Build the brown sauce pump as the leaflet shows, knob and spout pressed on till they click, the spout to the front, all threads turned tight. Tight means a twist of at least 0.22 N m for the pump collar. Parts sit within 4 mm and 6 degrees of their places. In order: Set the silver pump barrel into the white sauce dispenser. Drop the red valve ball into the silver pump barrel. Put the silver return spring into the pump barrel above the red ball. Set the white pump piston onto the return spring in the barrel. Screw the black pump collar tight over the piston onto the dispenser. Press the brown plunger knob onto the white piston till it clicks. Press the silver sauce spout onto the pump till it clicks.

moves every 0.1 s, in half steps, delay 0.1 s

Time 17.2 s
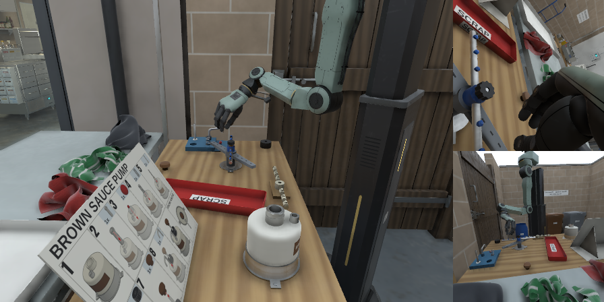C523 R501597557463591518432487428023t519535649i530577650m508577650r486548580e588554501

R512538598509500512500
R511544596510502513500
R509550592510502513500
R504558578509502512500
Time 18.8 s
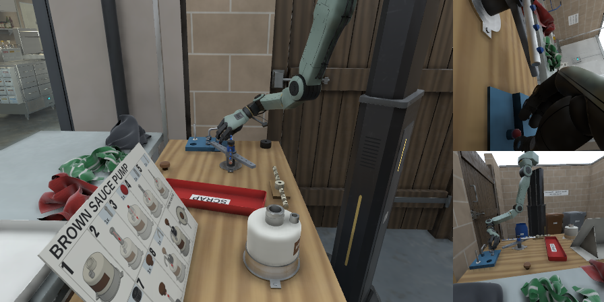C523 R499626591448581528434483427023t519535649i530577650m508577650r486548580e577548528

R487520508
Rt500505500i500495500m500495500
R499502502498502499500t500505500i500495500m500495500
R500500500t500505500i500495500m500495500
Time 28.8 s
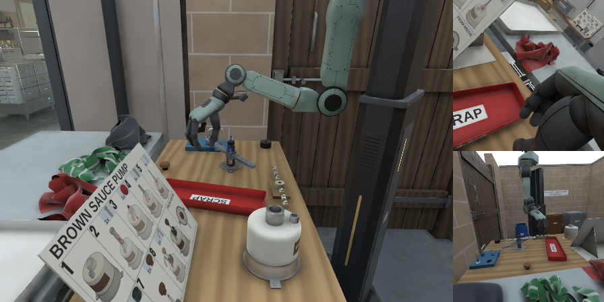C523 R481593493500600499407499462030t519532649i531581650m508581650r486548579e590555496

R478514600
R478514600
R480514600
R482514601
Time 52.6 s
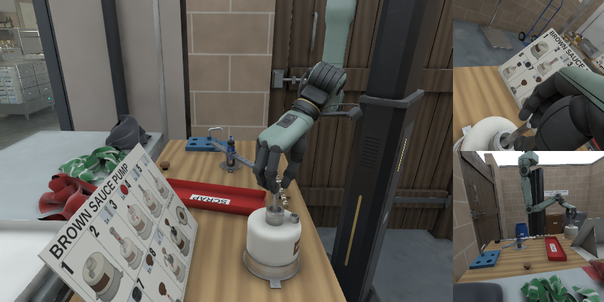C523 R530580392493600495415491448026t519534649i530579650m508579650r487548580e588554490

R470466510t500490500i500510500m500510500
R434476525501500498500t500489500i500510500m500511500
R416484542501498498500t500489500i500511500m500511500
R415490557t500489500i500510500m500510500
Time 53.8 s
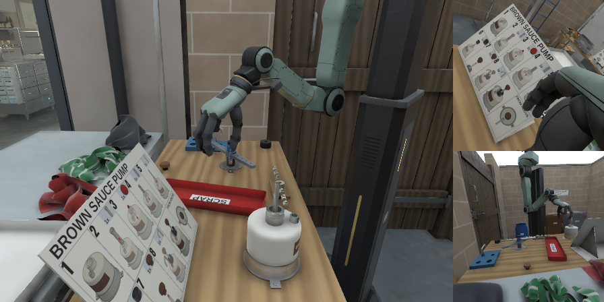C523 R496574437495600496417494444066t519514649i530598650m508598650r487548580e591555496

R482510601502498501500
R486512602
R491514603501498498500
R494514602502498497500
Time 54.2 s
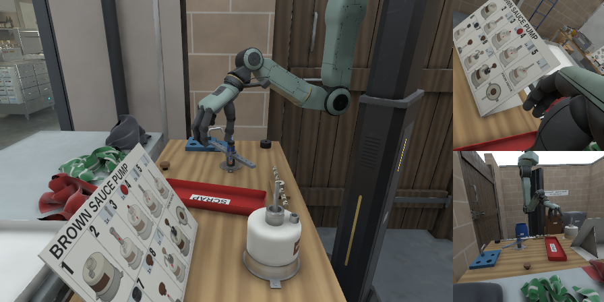C523 R493577460495600495418493443066t519514649i530598650m508598650r487548580e596554497

R496514602504498498500
R501516603
R504518602503498500500
R506518602
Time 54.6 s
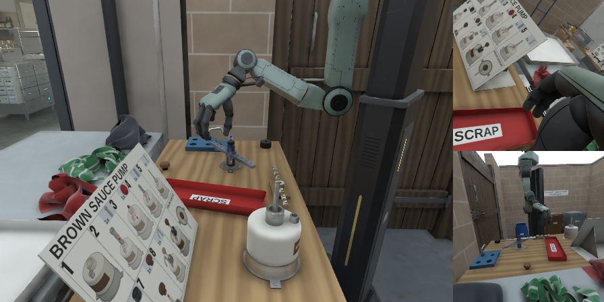C523 R493580483496600496419494441066t519514649i530598650m508598650r487548580e597554495

R509520602502498497500
R511520603
R512520601504498498500
R515520601504498498500
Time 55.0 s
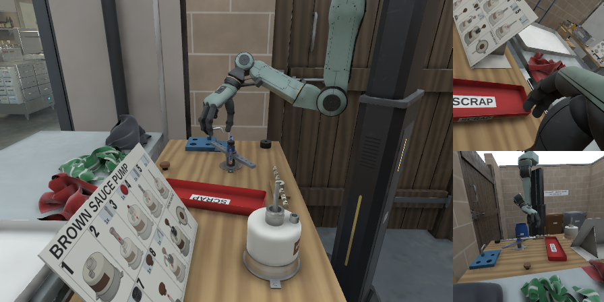C523 R496584505496600496420495440066t519514649i530598650m508598650r487548580e593555495

R519522602502498497500
R520524600502498497500
R524524598504498498500
R527524598504498498500
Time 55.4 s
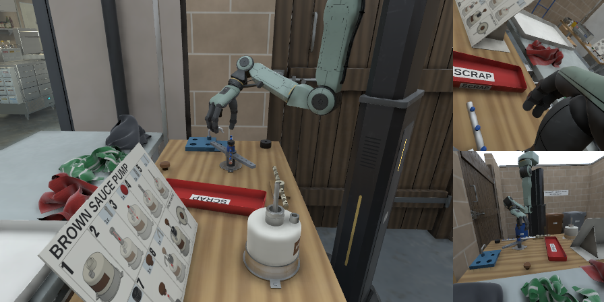C523 R501589528496600497421495438066t519514649i530598650m508598650r487548580e587554499

R530526597502498497500
R531528595502498497500
R535528593502498497500
R538528593502498497500
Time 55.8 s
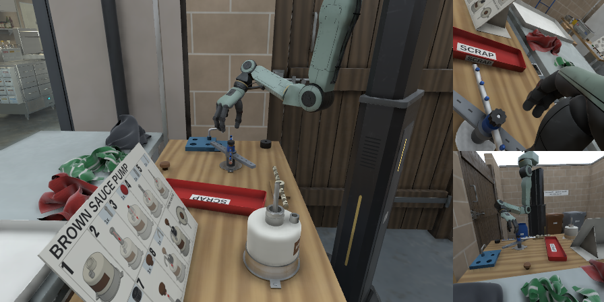C523 R508595549497600497422496437066t519514649i530598650m508598650r487548580e582554507

R543530589502498497500
R548532586504496495500
R552534584
R557536580502498497500
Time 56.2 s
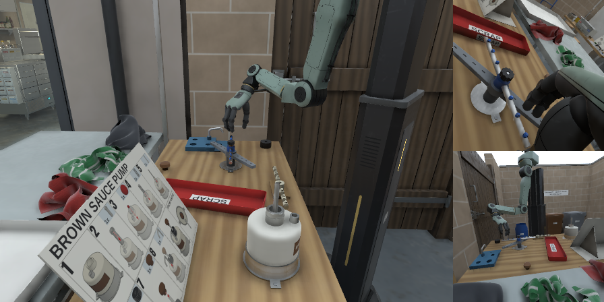C523 R519602568498600498424497435066t519514649i530598650m508598650r487548580e580552517

R563538572502498497500
R568538566502498497500
R573540559502498497500
R577542550502498497500
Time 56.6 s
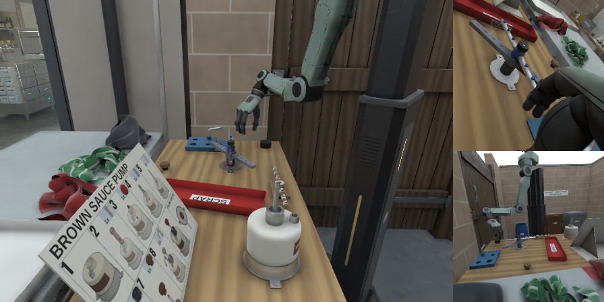C523 R534611583498600498425498434066t519514649i530598650m508598650r487548580e581549526

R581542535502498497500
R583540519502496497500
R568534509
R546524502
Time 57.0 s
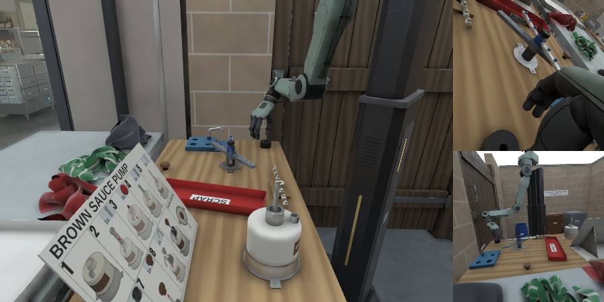C523 R552619588498600499426498433066t519514649i530598650m508598650r487548580e585549530

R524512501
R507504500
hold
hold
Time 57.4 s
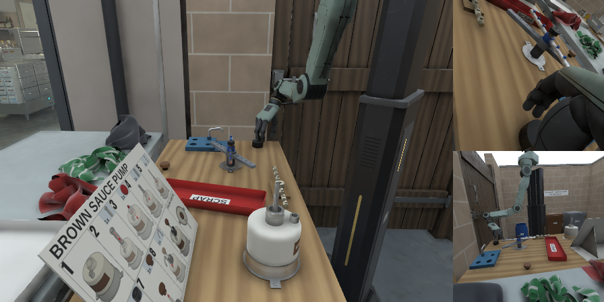C523 R555621589499600500426499433066t519514649i530598650m508598650r487548580e586549530

R500500500
R497498500
R488490503
R472482507
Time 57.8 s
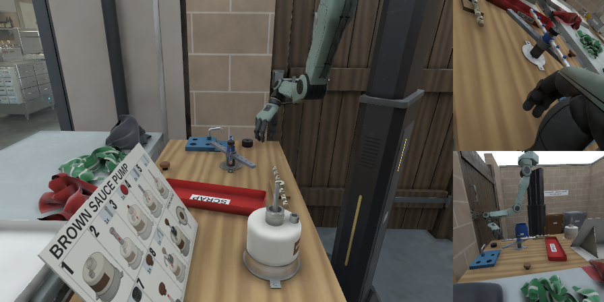C523 R554620589500600500426500433066t519514649i530598650m508598650r487548580e586549530

R452488514
R438498516
R448510516501500498500
R467516511
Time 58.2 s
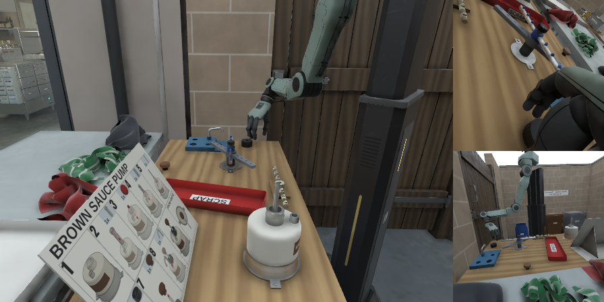C523 R543620592501600500426501433066t519514649i530598650m508598650r487548580e581546535

R485510504
hold
hold
R489496502
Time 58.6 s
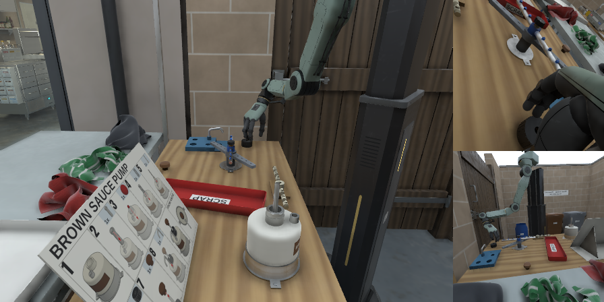C523 R541621593501600500426501433066t519514649i530598650m508598650r487548580e580546536

R478496503
R466496505500500503500
R461496506
R468498506
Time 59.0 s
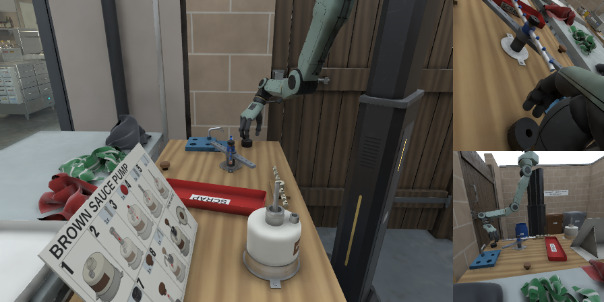C523 R534620594500600500426500433066t519514649i530598650m508598650r487548580e578545538

R479504502
R489504502
hold
hold
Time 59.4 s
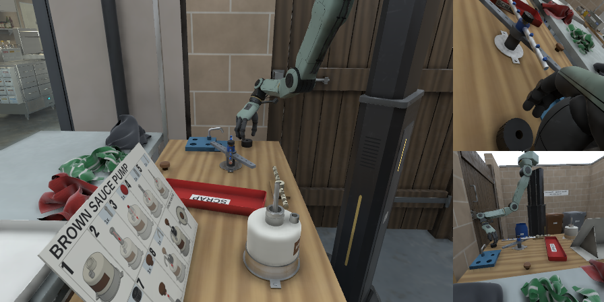C523 R531621594500600500426500433066t519514649i530598650m508598650r487548580e576544539

hold
R500516500
R500530500500498500500t500504500i500498500m500498500
R500534500t500507500i500495500m500495500
R500530500
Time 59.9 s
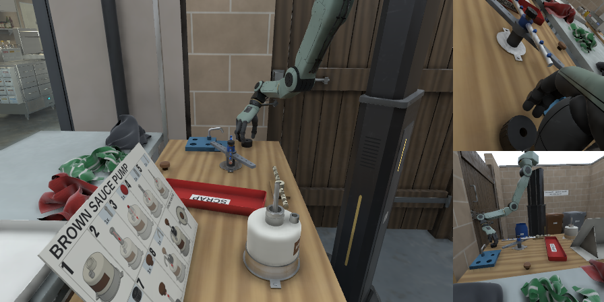C523 R531626594500600500427500432060t519517649i530596650m508596650r487548580e576543541

R500516500500500500500t500505500i500495500m500495500
R500504500500502500500t500504500i500496500m500495500
Ri500496500m500495500
R500500500t500498500i500496500m500501500
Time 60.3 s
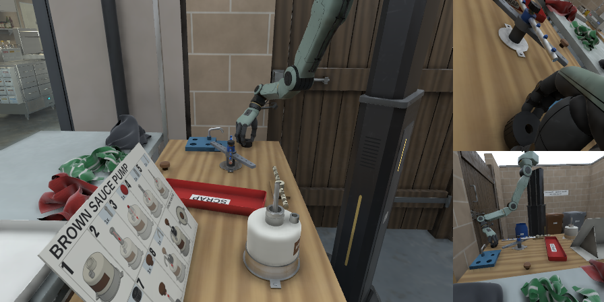C523 R531628594500600500426500433051t519521649i530591650m508591650r487548580e576542542

Rt500501500i500501500m500499500
Rt501508499i500499500m500496499r500500499
Rt501516497i500495499m500493498r500500496
Rt501519497i499491499m500491498
